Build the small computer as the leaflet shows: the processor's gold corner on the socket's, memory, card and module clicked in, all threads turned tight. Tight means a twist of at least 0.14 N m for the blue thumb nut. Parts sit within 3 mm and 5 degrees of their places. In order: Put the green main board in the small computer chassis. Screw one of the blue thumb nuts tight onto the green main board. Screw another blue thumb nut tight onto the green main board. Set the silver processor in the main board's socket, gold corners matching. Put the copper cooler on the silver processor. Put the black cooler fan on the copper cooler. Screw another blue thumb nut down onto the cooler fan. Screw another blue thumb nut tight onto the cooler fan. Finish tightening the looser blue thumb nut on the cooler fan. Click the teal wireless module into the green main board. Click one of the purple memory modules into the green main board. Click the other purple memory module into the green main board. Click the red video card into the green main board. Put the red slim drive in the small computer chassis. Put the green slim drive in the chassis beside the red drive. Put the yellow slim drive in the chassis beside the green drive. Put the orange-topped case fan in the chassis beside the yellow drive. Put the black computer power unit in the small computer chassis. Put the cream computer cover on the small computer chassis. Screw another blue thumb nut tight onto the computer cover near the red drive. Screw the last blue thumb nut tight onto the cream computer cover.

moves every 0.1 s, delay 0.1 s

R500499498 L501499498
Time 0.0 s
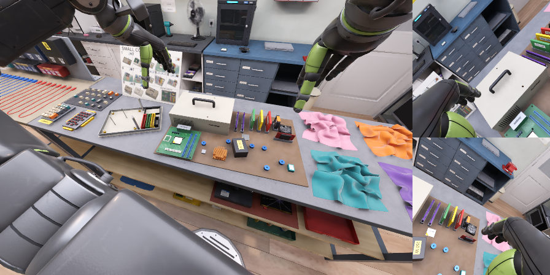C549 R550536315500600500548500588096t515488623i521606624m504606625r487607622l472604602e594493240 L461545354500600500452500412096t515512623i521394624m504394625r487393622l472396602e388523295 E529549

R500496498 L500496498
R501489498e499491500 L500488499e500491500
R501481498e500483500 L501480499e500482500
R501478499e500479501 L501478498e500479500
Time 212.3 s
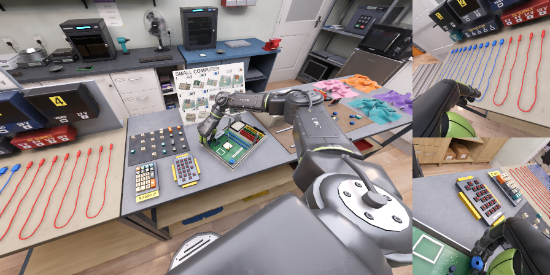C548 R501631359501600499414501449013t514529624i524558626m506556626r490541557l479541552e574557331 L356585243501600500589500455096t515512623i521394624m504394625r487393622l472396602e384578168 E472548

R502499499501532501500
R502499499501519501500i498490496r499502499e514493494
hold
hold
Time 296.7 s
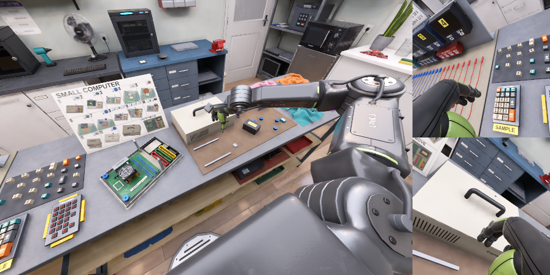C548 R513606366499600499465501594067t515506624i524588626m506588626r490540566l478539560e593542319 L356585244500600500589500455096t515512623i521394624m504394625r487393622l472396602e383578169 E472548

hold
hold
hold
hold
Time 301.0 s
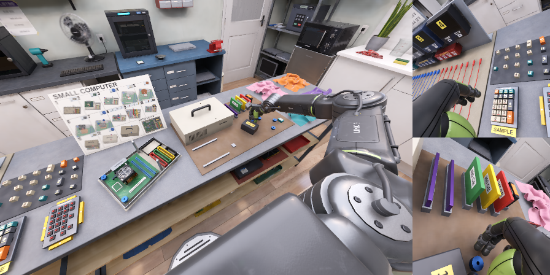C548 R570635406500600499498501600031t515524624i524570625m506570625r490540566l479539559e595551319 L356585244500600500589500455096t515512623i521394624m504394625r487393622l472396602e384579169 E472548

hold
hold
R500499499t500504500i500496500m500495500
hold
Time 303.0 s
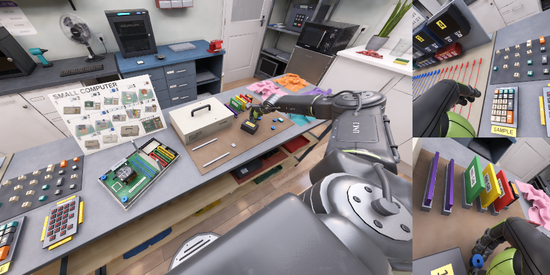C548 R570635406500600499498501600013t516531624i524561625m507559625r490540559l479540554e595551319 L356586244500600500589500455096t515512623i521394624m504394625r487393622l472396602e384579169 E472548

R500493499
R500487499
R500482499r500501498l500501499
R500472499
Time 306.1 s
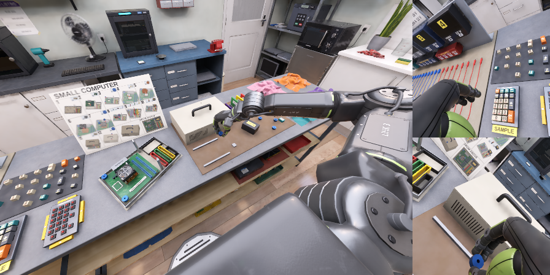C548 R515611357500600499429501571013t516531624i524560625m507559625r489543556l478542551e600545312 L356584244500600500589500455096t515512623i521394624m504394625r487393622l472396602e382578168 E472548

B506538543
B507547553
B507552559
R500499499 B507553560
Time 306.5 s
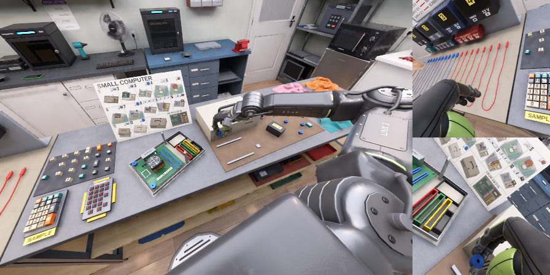C548 R515611356501600499429501571013t516531624i524560625m507559625r489543556l478542551e602545312 L355585243501600500589499455096t515512623i521394624m504394625r487393622l472396602e385579168 E472548

B507550557
B506543549
Rt502515495i498492497 B505533538
B503521524
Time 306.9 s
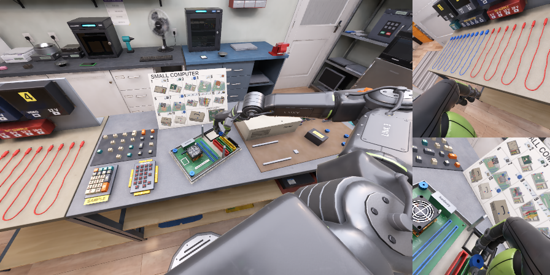C548 R517611357501600499429501571013t516531624i524560625m507558625r489543556l478542551e604546313 L357586244501600500589499455096t515512623i521394624m504394625r487393622l472396602e386579169 E472548

B501508509
hold
Rt501512497i499493498m499494498
Rt501510497i499494498m499495498
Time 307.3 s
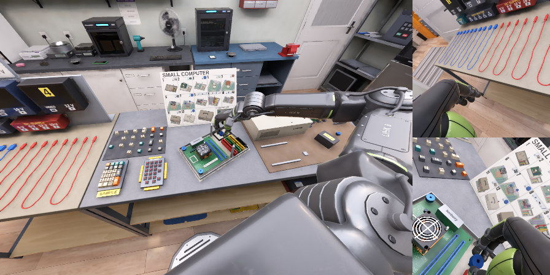C548 R516611357500600499430501571013t516531624i524561625m507558625r489543556l478542551e602546312 L357584244500600500589500455096t515512623i521394624m504394625r487393622l472396602e383578169 E472548

hold
Rt500510497
hold
hold
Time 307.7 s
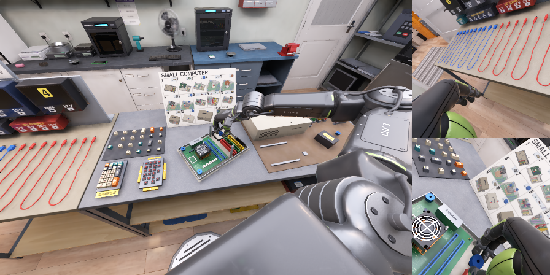C548 R516611357501600499429501571013t516531624i524560625m506558625r489543556l478542551e602545313 L356585244501600500589499455096t515512623i521394624m504394625r487393622l472396602e384578169 E472548

hold
hold
R489498488500495500500
R476497476500490500500
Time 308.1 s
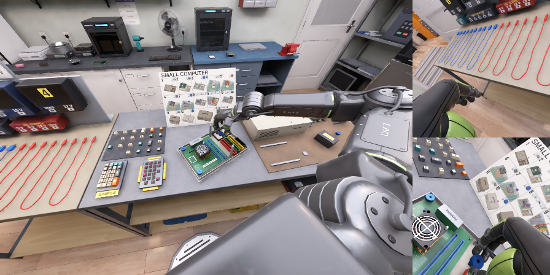C548 R513611355500600499427501569013t516531624i524560625m506558625r489543556l478542551e601545313 L356585244500600500589500455096t515512623i521394624m504394625r487393622l472396602e384578169 E472548

R467497469500487500500
R464497466500485500500
R464498466500484501500
R467501468500485501500e475492518
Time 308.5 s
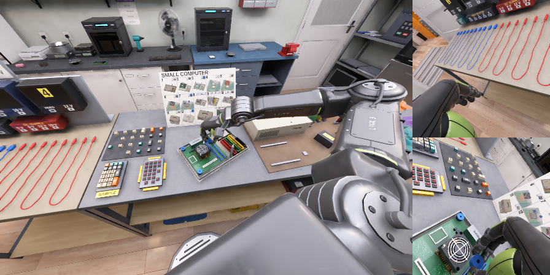C548 R498610341500600499414501551013t516531624i524560625m506558625r489543556l478542551e593544320 L356585244500600500589500455096t515512623i521394624m504394625r487393622l472396602e384578169 E472548

R480509480500491500500e483497513
R493515492t499510497i499495498m500496498e490505507
R500511498
R502503499500500501500
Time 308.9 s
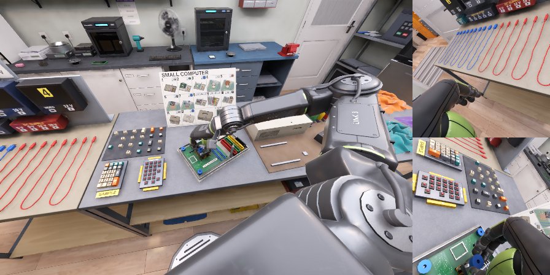C548 R493615336501600499410501544013t516531624i524561625m506558625r489543556l478542551e587544324 L356585244500600500589500455096t515512623i521394624m504394625r487393622l472396602e384578169 E472548

hold
Rm500495498
hold
R500503500
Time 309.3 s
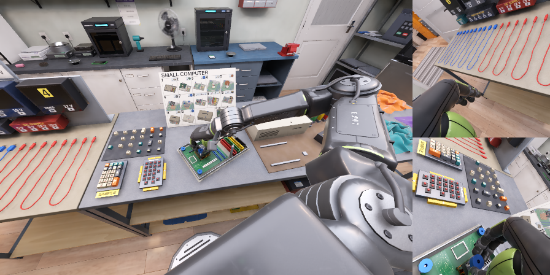C548 R493615336500600499410500544013t515531624i524561625m506558625r489543556l478542551e588544324 L356585244500600500589500455096t515512623i521394624m504394625r487393622l472396602e384578169 E472548

R500506500
R501506500
R501505499
R501504499
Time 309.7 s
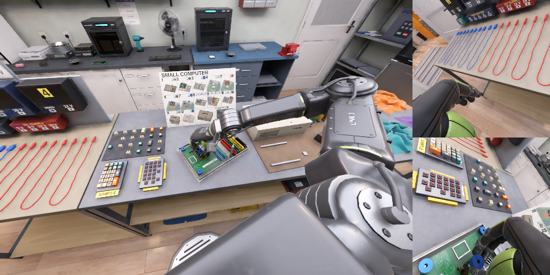C548 R493618336500600499410500544013t515531624i524561625m506558625r489543556l478542551e587545325 L356585244500600500589500455096t515512623i521394624m504394625r487393622l472396602e384578169 E472548

R501503500
hold
R501500499
hold
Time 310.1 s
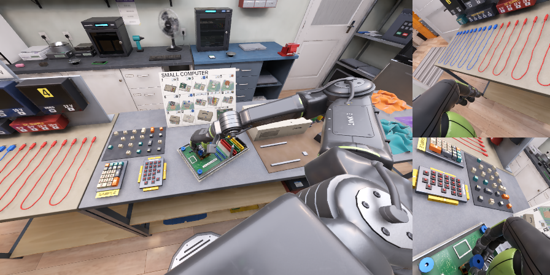C548 R493619336500600499410500544013t515531624i524561625m506558625r489543556l478542551e587546325 L356585244500600500589500455096t515512623i521394624m504394625r487393622l472396602e384578169 E472548

hold
R501501499
R501502498
R501502499
hold
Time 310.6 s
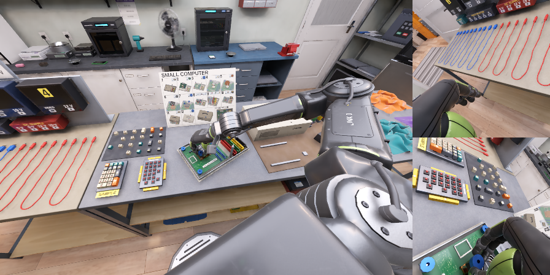C548 R492620336500600499410500544013t515531624i524560625m506558625r489543556l478542551e587546325 L356585244500600500589500455096t515512623i521394624m504394625r487393622l472396602e384578169 E472548

R502500499t500512497
Rt501514496i499494498m500494497
R501500499500502499500t501515496i499493498m500493497
R501501499500513499500
R501501499500527500500
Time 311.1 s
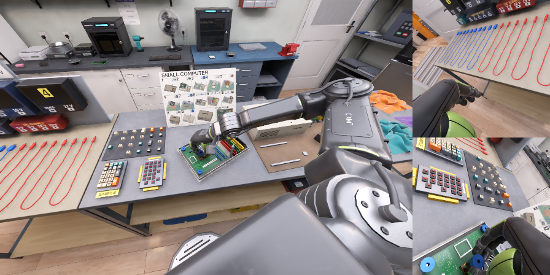C548 R493620336501600500414501551013t515531624i524560625m507558625r489543556l478542551e586547325 L356585244500600500589500455096t515512623i521394624m504394625r487393622l472396602e384578169 E472548

R502501499500539500500
R502500499500547500500e468509516
R501501499500552500500
R501501500500553500500
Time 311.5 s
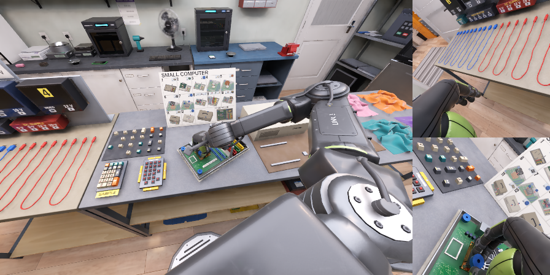C548 R493620336500600499465501594013t514532624i524560625m507559625r489543556l478542551e574551332 L356585244500600500589500455096t515512623i521394624m504394625r487393622l472396602e384578169 E472548

R501500499500553500500
R501500499500554499500e445506512
R502501499500554499500e447490509
R502501499500554499500e449478505
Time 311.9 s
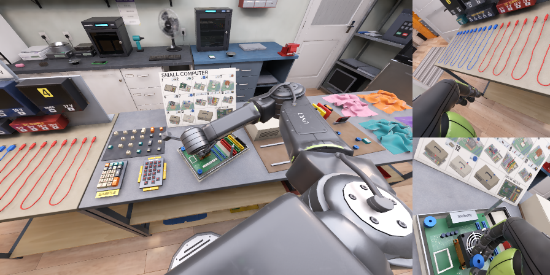C548 R493620336499600499543501590013t514531624i524560625m507559625r489543556l478542551e552552337 L356585244500600500589500455096t515512623i521394624m504394625r487393622l472396602e384578169 E472548

R502500499500554499500t503515495m499492497e455473500
R502500499500554499500e460470497
R502500499500554499500e470475496
R502500499500554500500e481488497
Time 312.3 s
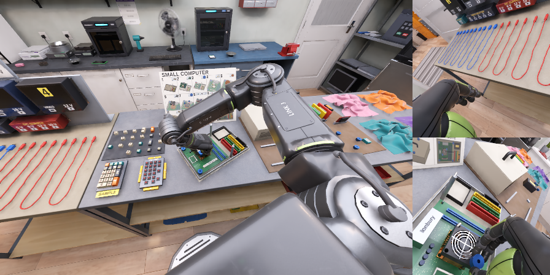C548 R494619336500600500596500529013t515531624i524560625m506558625r489543556l478542551e536540336 L356585244501600500589499455096t515512623i521394624m504394625r487393622l472396602e385578169 E472548

R501500500500553500500
R501500500500553500500
R501500499500553501500
R501500499500553501500e517508502
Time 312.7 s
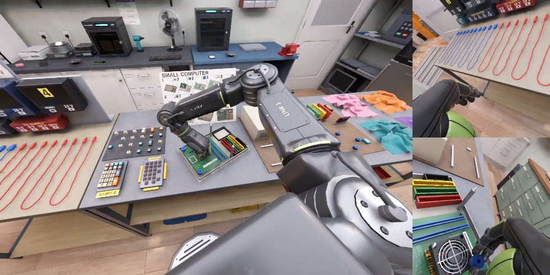C548 R493620335501600500587500450013t515531624i524560625m506558625r489543556l478542551e536544336 L356585244500600500589500455096t515512623i521394624m504394625r487393622l472396602e385579169 E472548

R501500500500552501500
R501500500500553501500
R502500500500553501500
R502500500500553501500
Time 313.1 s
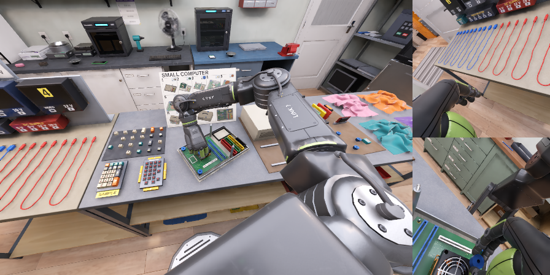C548 R493620335501600500524500403013t515531624i524560625m506558625r489543556l478542551e548546337 L356585244501600500589500455096t515512623i521394624m504394625r487393622l472396602e385579169 E472548

R502500500500553501500
R502500500500553501500
R502500500500554501500
R502500500501552501500
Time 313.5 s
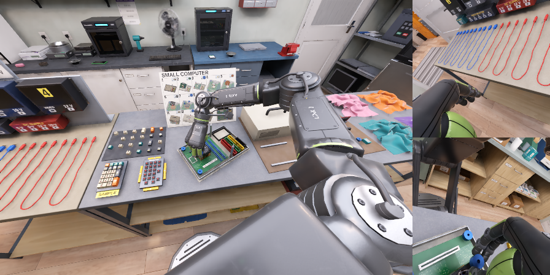C548 R493620335501600499446500416013t515531624i524560625m506558625r489543556l478542551e567546334 L356585244501600500589500455096t515512623i521394624m504394625r487393622l472396602e385579169 E472548

R502500500501547501500
R502499500500539501500
R502499499500523501500
R501500499501508501500
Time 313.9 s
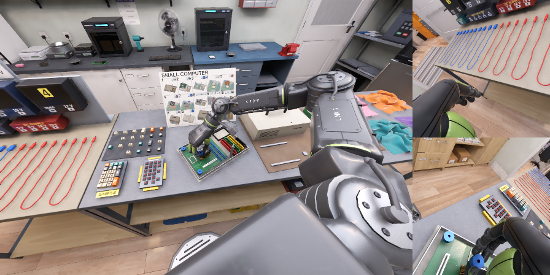C548 R493620336501600499409500458013t515531624i524560625m506558625r489543556l478542551e579544329 L356585244500600500589500455096t515512623i521394624m504394625r487393622l472396602e384579169 E472548

hold
hold
Rt501512497i499494499m500495498
R500500498500496500500t501505499i500498499m500498499
R500500498500485500500t500499500i500501500m500501500
